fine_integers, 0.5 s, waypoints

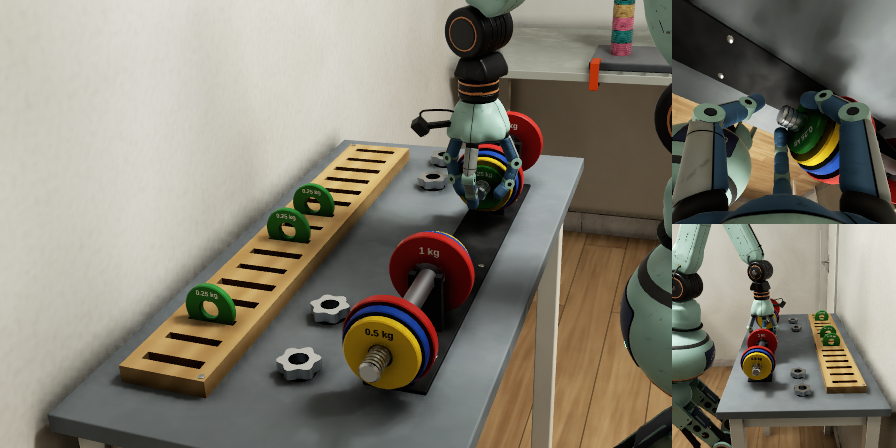R 290 -102 81, 0 1 -100, -1 -100 -1, 48, tips 0 -33 147, 29 13 146, -29 12 146. Base. Camera 0 1163 635, 35 -84 -42, -93 -36 -6
28963,-10205,8141,-31344,132,49,4774,0,-3297,14666,2887,1304,14630,-2871,1156,14600,0,0,0

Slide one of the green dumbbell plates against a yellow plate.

29340,-8044,10858,-31348,118,29,4065,0,-2798,14666,2411,1478,14628,-2376,1425,14661,-1,-35,-4
